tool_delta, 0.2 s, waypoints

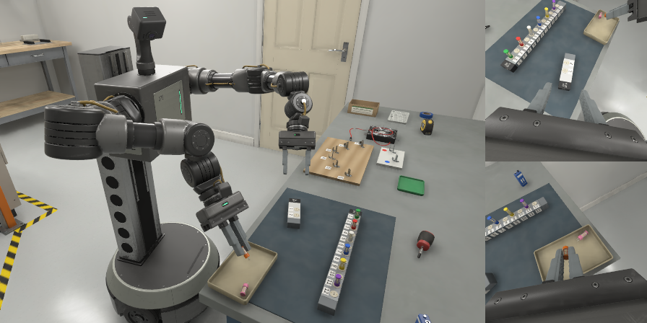R 1 509 537, 48 72 -51, -73 -1 -69, 10. L 165 468 826, -7 76 -65, -98 6 17, 54. Camera 571, 0 47 88, 100 0 0

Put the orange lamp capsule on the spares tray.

R484501518500500500490 L503498490499500500500
